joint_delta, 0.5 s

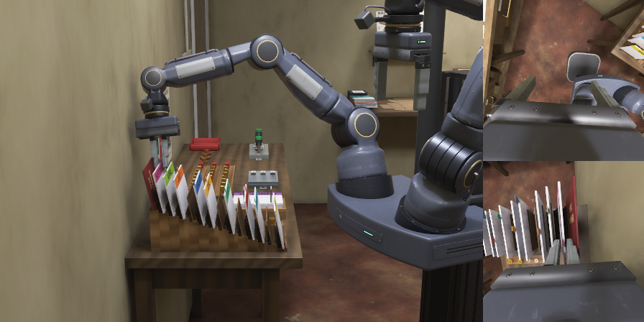R joints 2 46 -15 53 12 79 -80, 616 -263 210, 5 36 -93, 92 -39 -10, 13. L joints 19 -11 18 84 -17 105 -6, 303 326 443, 0 0 -100, 0 -100 0, 110. Torso joints 568. Base. Camera 981 1257 619, -35 -90 -25, -93 37 -1

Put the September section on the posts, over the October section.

R493482500531497487501487
